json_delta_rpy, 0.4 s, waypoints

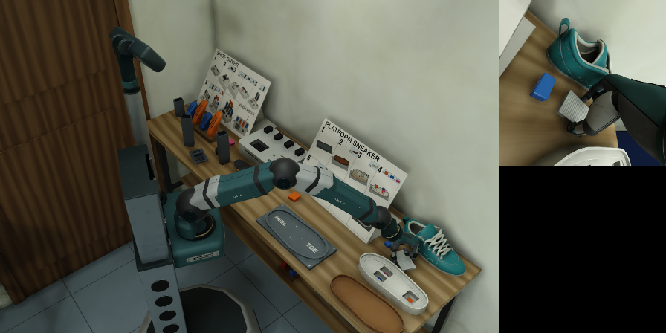R 740 -269 15, -2 -20 -98, 99 -12 0, 32, tips 14 13 125, 15 78 126, 6 43 71. Base. Camera -47 -1139 1370, 20 73 -66, 96 -28 -2

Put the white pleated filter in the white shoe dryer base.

{"arm": {"position": {"x": -1.3, "y": -1.5, "z": -2.4}, "rotation": {"roll": 22.3, "pitch": -2.9, "yaw": -30.9}, "grip": 0.29, "thumb": {"thumb_x": 1.4, "thumb_y": 2.7, "thumb_z": 0.0}, "index": {"index_x": 0.8, "index_y": -2.2, "index_z": -0.3}, "middle": {"middle_x": 0.0, "middle_y": 0.0, "middle_z": 0.3}}}
